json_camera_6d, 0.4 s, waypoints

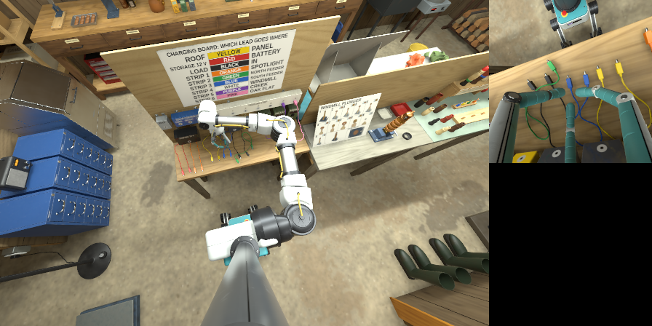R -124 -110 1036, 19 50 85, -81 -41 42, 20, tips 0 -17 200, 14 8 199, -14 8 199. Base. Camera 1048, 0 -37 -93
{"arm": {"position": [-0.124, -0.110, 1.036], "rotation": [-0.559, 0.764, -0.322, -0.807, -0.411, 0.425], "gripper": 0.020, "thumb": [0.000, -0.017, 0.200], "index": [0.014, 0.008, 0.199], "middle": [-0.014, 0.008, 0.199]}, "base": [0.000, 0.000, 0.000]}

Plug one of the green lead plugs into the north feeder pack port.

{"arm": {"position": [-0.066, -0.063, 1.081], "rotation": [-0.782, 0.570, -0.252, -0.565, -0.479, 0.672], "gripper": 0.021, "thumb": [0.000, -0.017, 0.199], "index": [0.014, 0.008, 0.199], "middle": [-0.015, 0.008, 0.200]}, "base": [0.000, 0.000, 0.000]}
